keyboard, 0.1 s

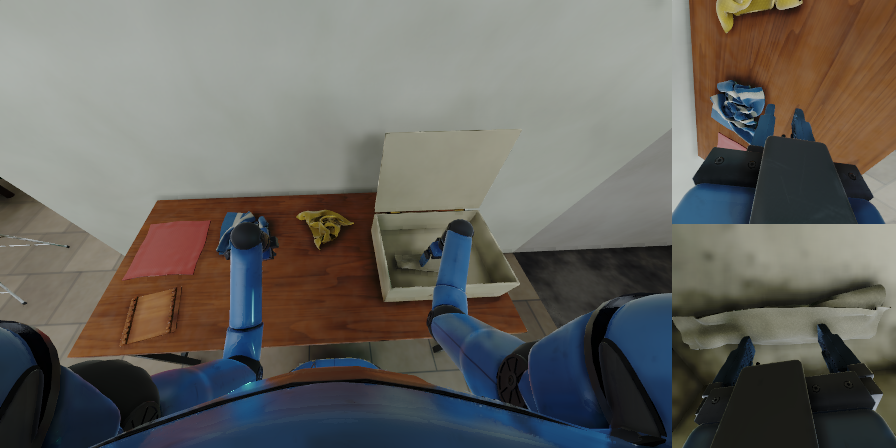R 399 821 419, -2 100 1, 100 2 9, 92. L -228 681 395, -1 93 37, 21 37 -91, 27. Base. Camera 873, 0 80 60, 100 0 0

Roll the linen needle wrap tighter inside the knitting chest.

R> r7 w3
